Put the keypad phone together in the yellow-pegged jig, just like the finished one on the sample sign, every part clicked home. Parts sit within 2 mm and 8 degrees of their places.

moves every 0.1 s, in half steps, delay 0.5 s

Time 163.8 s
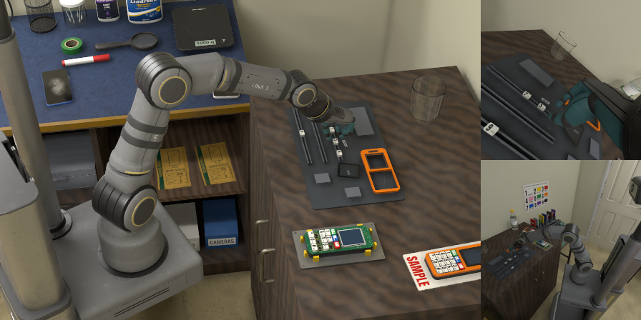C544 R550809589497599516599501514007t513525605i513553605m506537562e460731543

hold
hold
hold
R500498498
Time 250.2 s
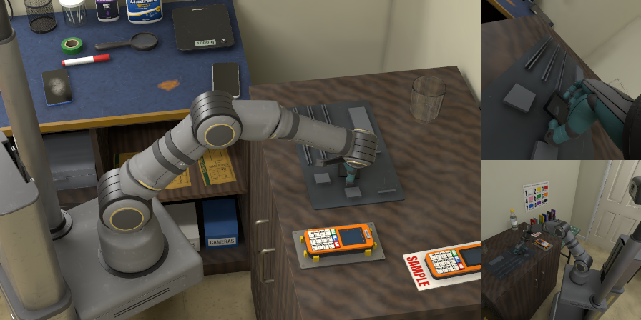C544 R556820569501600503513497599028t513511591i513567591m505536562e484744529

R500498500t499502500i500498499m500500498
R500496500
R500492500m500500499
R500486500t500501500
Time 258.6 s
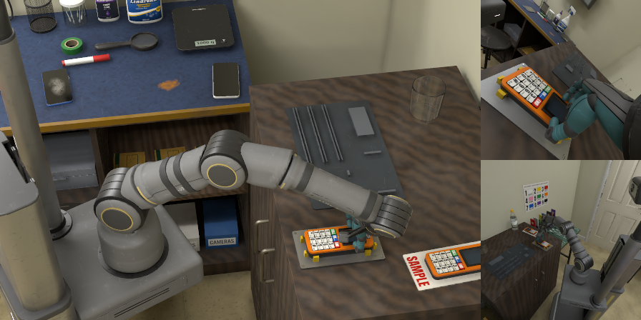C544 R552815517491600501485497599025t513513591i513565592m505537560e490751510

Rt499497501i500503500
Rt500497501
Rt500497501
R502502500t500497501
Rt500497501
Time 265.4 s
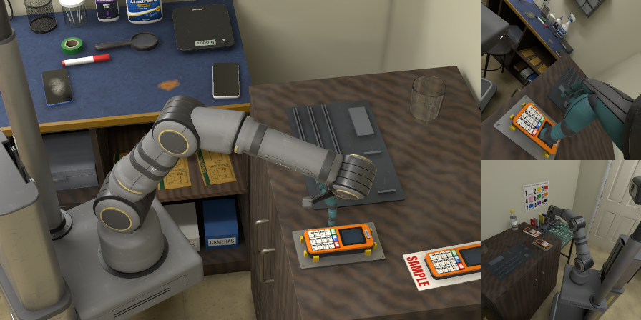C544 R538789515500600500487500599048t512498603i512581605m505536562e470733512

done
